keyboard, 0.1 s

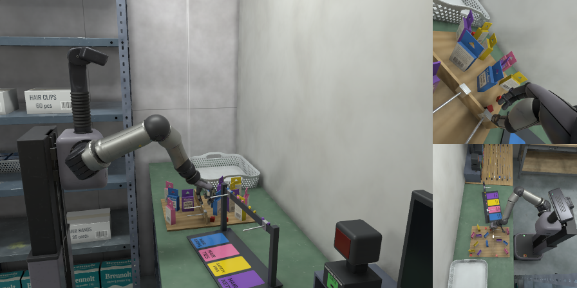R -41 623 1396, 0 100 0, 97 0 23, 18, tips 13 24 104, 20 55 105, 5 55 105, -8 34 56. Base. Camera 721, 0 26 97, 100 -1 0

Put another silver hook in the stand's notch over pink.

> f2 x1
